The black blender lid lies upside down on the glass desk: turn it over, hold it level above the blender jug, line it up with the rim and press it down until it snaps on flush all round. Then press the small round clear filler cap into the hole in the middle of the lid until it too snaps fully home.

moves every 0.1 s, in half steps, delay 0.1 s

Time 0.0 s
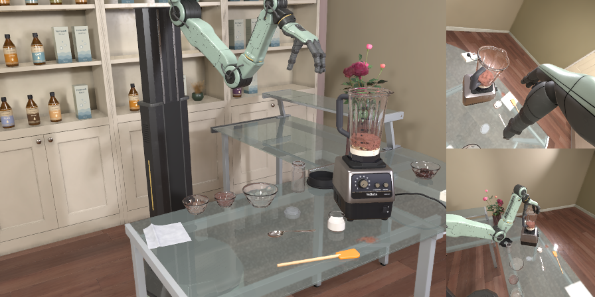C517 R575550649500600500573500431115t519487648i527625649m505626650r484626645e515562702

hold
Rm500498500
Ri497500500m500477498r500488501
Ri495500500m501448482r500451492
Ri493500499m502435455r502430465
Rm502453450r503440438
Rm502479464r504472444
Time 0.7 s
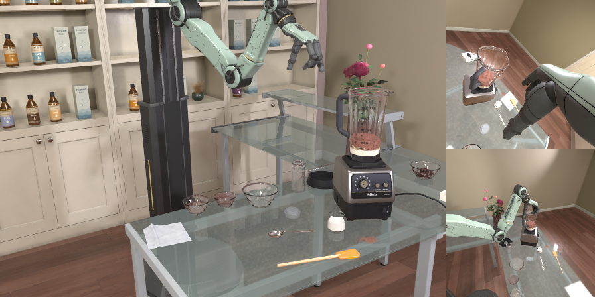C517 R575550649500600500573500431083t519487647i521622650m507557609r485554611e515562702

Rm501495485r501494469
Rm501498492
Rm500500494
R500504500
R500516500e500516500
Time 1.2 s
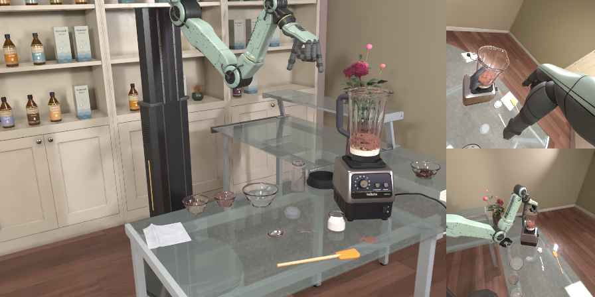C517 R575550649500600500573500431080t520487647i520621650m508552590r486548580e514563702

R500530500e500532500
R500542500e500542500
R500550500e496548503
R500550500e496548503
R500542500e500542500
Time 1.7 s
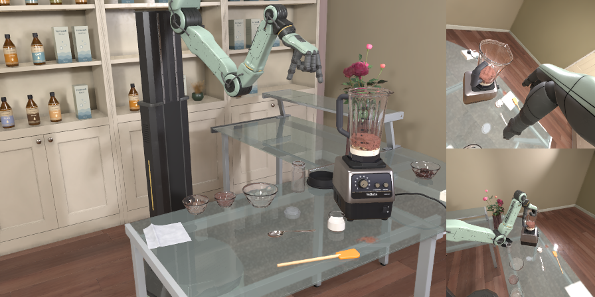C517 R575562650500600500573500431081t520487647i520621650m508552590r486548580e514574703

R500540500e500540500
R500538500e500540500
R500538500e500540500
R500538500e500540500
R500540500e500540500
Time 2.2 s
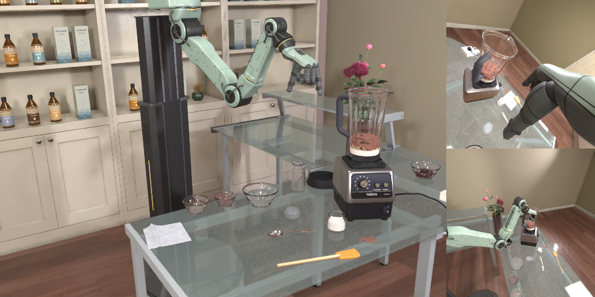C517 R575573649500600500573500431081t520487647i520621650m508552590r486548580e514585703

R500534500e504536497
R500520500e505526495
R500506500
hold
hold
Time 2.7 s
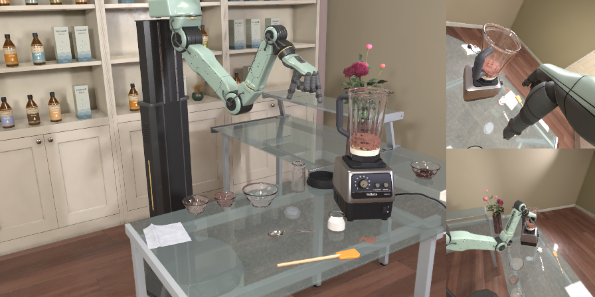C517 R575577649500600500573500431081t520487647i520621650m508552590r486548580e515590702

hold
hold
R501518518496494501500t500502501i500498500
R503536538492488502500t500506501i500495500
R505552558490484502500t500509501i500492500
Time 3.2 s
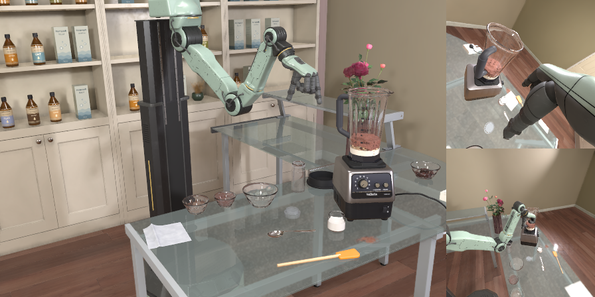C517 R575582653500600497576498435076t520489648i520615651m508552590r486548580e513594706

R505560568488480502500t500511501i500495499
R506568576488476502500t500509500
R509572580489474504500t500506499i500496499
R511572579489474504500t500505498i500493499
R515572579489474504500t500507500i500490500
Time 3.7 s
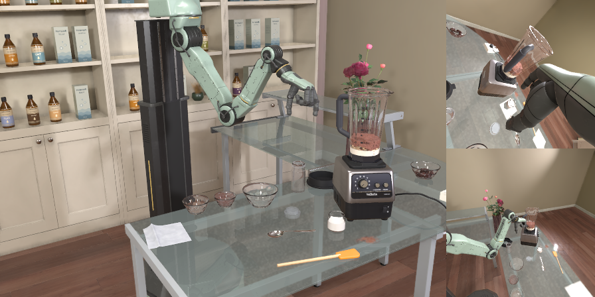C517 R577600673499599485588494454058t520502649i520606650m508552590r486548580e505610724

R517572580489474504500t500509500i500490500
R519570580488474502500t500510500i500489500
R521572577488474502500t500511500i500489500
R523572577488474502500t500511500i500495500
R523570579488474502500t500511500i500495500
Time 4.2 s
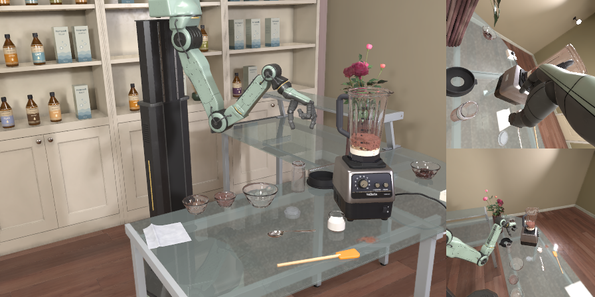C517 R583619695501596473597493478035t520517649i520590650m508552590r486548580e493620741

R525570579488474500500t500503499i500495499r500500499
R525572577488474500500t501513498i502482497m500500497r500500497
R525572577488472500500t500499500i499499500m501500500r500500499
R525570577488472500500t500500501i499501500m500500501r500500501
R523570577487472498500t499497501i498509501
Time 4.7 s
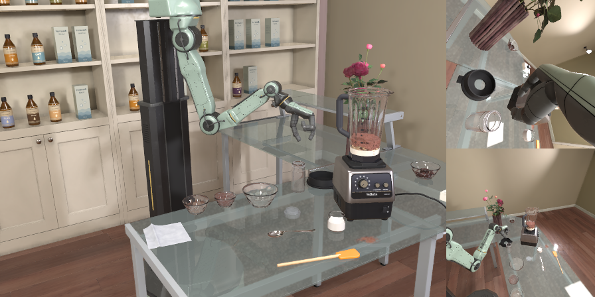C517 R590639716508592462600493504024t520525648i520584649m508552589r486548579e482625752

R523574577485472499500r500500501
R522574573486474501500
R522576571488474500500
R523576569488472500500
R521574559488474500500
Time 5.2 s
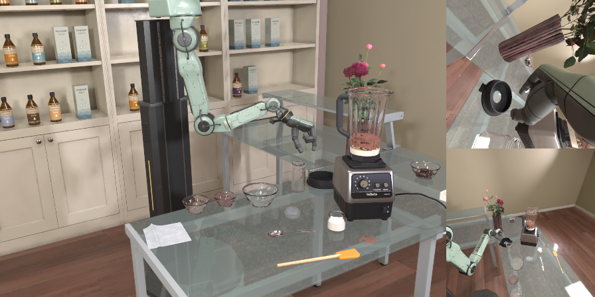C517 R597659736518586452595497530027t519525649i519588650m508552590r486548580e475626757

R518570550490478500500
R516562540492480500500
R516552530493484497500
R512542522493488497500
R509534515496490499500
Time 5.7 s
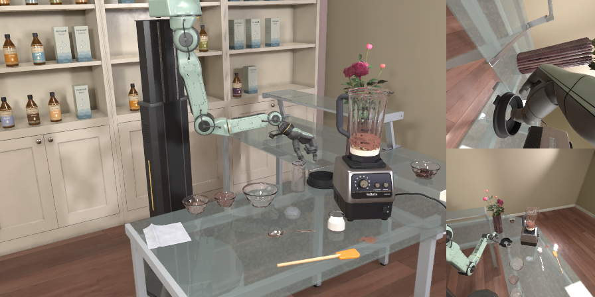C517 R601675746527581448589500546027t519525649i519588650m508552590r486548580e475627758

R505518507
R502504502500498500500
hold
hold
R501518494
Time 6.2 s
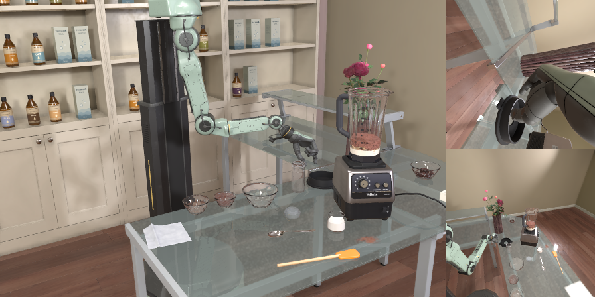C517 R602677747528581448588500548027t519525649i519588650m508552590r486548580e475626758

R502536489
R502546487
R504546487
R502542489
R503536493
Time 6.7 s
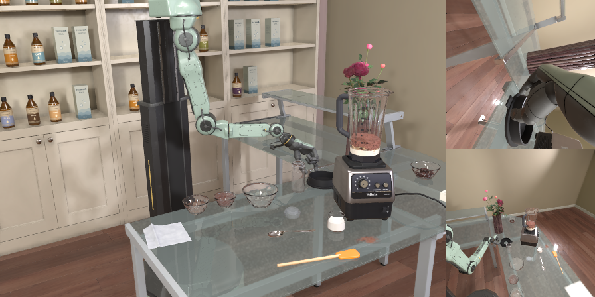C517 R603687744528581448588500548027t519525649i519588650m508552590r486548580e476626758

R501528496
R501520496
R500512498
Rt501500500
hold
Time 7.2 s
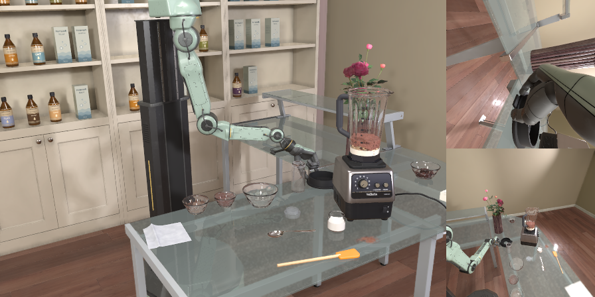C517 R603692743529581448588500548027t518524648i519588650m508552590r486548580e478626758

Rt502500500
Rt502502500i500499500
Rt501505500i500496500
Rt501509500i501493500
Rt501512500i501489500
Rt501510500i501489500
Rt501502500i500497500m500500499
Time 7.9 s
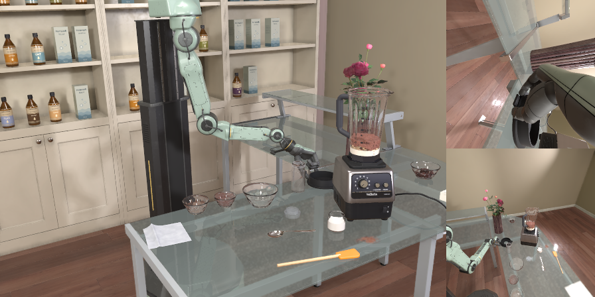C517 R603692743529581448588499548016t519533649i520583650m508552590r486548580e478626758

Rt501504498i501494498m500500497r500500497
Rm500500496r500500496
Rt501506499i501492499m500500496
Ri501493499m500500496r500500497
Rm500500496r500501497
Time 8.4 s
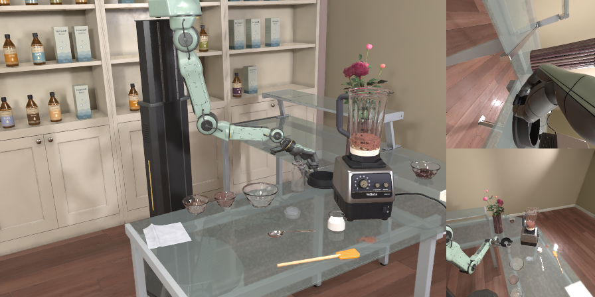C517 R604692743529581448588499548012t519536648i520580650m508552585r486548576e478626758

hold
R496508501r500501498
R492504510
R485502519
R481502528
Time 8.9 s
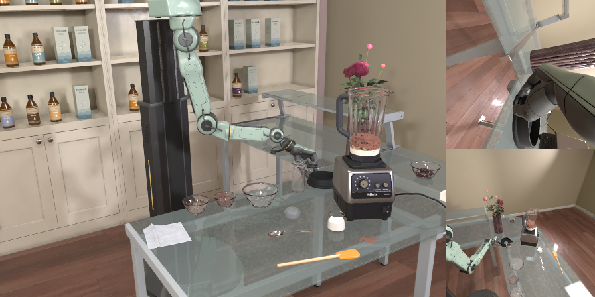C517 R603692744529581448588499548009t518537648i520579650m508552582r486550573e477626758

R478504533t502503499i501495499
R482502532t501503499i500496499m500501499r500500499
R486502525t501504499i501496499m500501498r500501498
R494500513t500504499i500496499m500501497r500501497
Rt500504499i500496499m500500497
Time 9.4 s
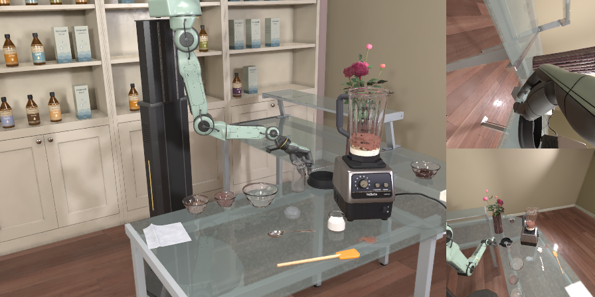C517 R598692752528581448588500548001t520543647i522572648m508553580r486550571e473627759

Rt499494502i499505502m500499510r500498509
Rt500494502i499507502
Rt500496501i499504501m500500505r500499507
R505496493t500497500i499503500m500501502r500500502
R510492488500502500500t500491501i499507501m500500501
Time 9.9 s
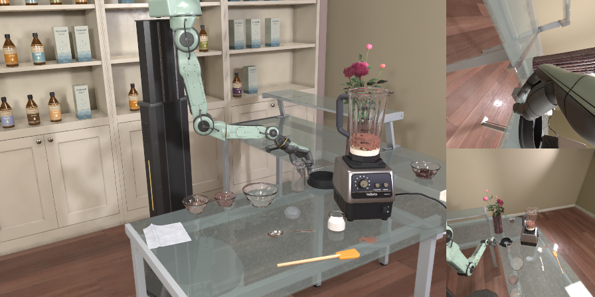C517 R598692752528581448588500548006t520539648i521576649m508552587r486549579e473627759

R513492483t500486501i499511501r500500501
R513494481
R511498482
R509500482
R509500482
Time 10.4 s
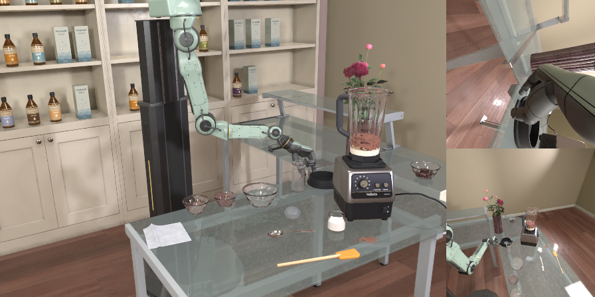C517 R602691747528581448588500547025t520526649i520587650m508552589r486549580e476626758

R511502482
R509508484
R506512489
R503508493
hold
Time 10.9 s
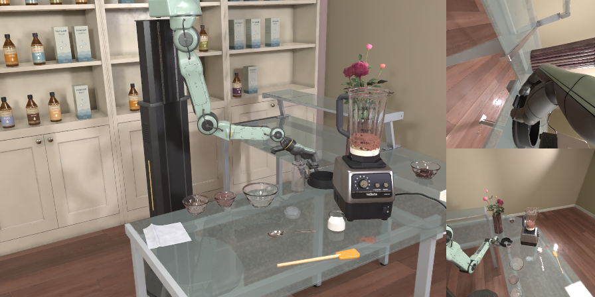C517 R604692743528581448588500547025t519525649i520586650m508552589r486549580e479626758

hold
Rt500502500i500498500
Rt500506500i500494500
Rt500509500i501491500
Rt501511500i501494500
Rt500504500i501493500
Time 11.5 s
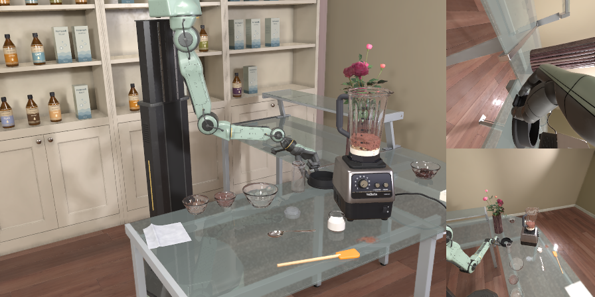C517 R604692743528581448588500547015t519532649i520581651m508552589r486549580e479626758

R498504500t500499500i500497500
Rt501502499i501493498r500500499
Rt501506498i501492497m500500497r500500497
Ri501493498m500500496r500500496
Rt501507499i501494499
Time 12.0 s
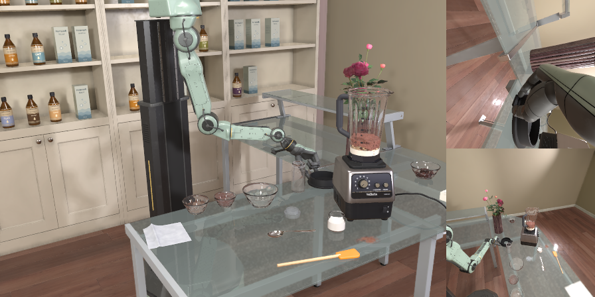C517 R604692743528581448588500547012t519534648i521578649m508552587r486549577e479626758

Rm500500496r500500497
Rr500501497
Ri501493499m500500497
hold
hold
R496506499505500493500
